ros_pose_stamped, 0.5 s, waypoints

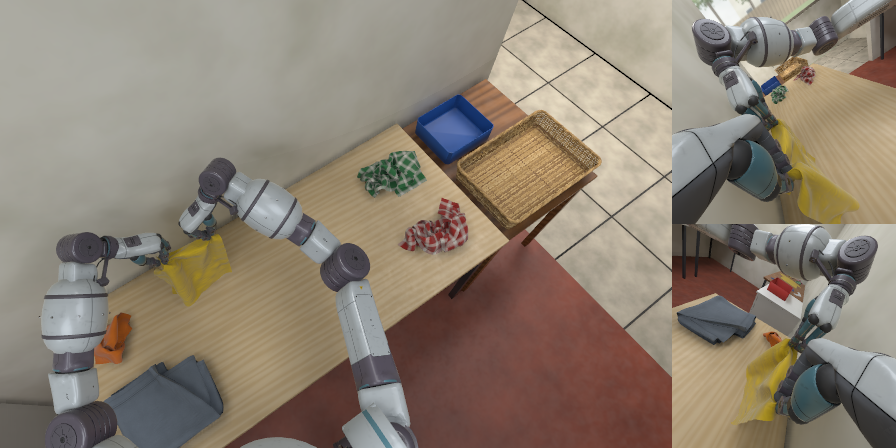R 884 -99 304, 1 0 -100, 10 99 0, 0, tips 20 48 154, 30 61 154, 11 62 155. L 886 60 309, 1 0 -100, -2 100 0, 0, tips 21 -46 154, 30 -65 155, 9 -65 156. Base. Camera 175 -168 1500, 38 -22 -90, -56 -83 -4
right_pose: {position: {x: 0.8841, y: -0.0987, z: 0.3040}, orientation: {x: 0.050, y: 0.999, z: 0.000, w: 0.004}}
right_gripper: {position: 0.0000}
right_thumb: {thumb_x: 0.0202, thumb_y: 0.0482, thumb_z: 0.1537}
right_index: {index_x: 0.0298, index_y: 0.0606, index_z: 0.1542}
right_middle: {middle_x: 0.0107, middle_y: 0.0617, middle_z: 0.1552}
left_pose: {position: {x: 0.8863, y: 0.0599, z: 0.3086}, orientation: {x: -0.008, y: 1.000, z: 0.001, w: 0.005}}
left_gripper: {position: 0.0000}
left_thumb: {thumb_x: 0.0213, thumb_y: -0.0456, thumb_z: 0.1543}
left_index: {index_x: 0.0298, index_y: -0.0646, index_z: 0.1547}
left_middle: {middle_x: 0.0093, middle_y: -0.0647, middle_z: 0.1561}
base: {forward: 0.0000, left: 0.0000, turn_left: 0.000}

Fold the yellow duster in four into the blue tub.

right_pose: {position: {x: 0.8684, y: -0.1453, z: 0.3349}, orientation: {x: 0.001, y: 1.000, z: -0.002, w: 0.003}}
right_thumb: {thumb_x: 0.0258, thumb_y: 0.0864, thumb_z: 0.1359}
right_index: {index_x: 0.0287, index_y: 0.0387, index_z: 0.1433}
right_middle: {middle_x: 0.0074, middle_y: 0.0485, middle_z: 0.1478}
left_pose: {position: {x: 0.8695, y: 0.0131, z: 0.3386}, orientation: {x: 0.000, y: 1.000, z: -0.001, w: 0.002}}
left_thumb: {thumb_x: 0.0264, thumb_y: -0.0862, thumb_z: 0.1356}
left_index: {index_x: 0.0280, index_y: -0.0405, index_z: 0.1425}
left_middle: {middle_x: 0.0072, middle_y: -0.0485, middle_z: 0.1469}
base: {forward: 0.0001, left: 0.0000, turn_left: 0.000}
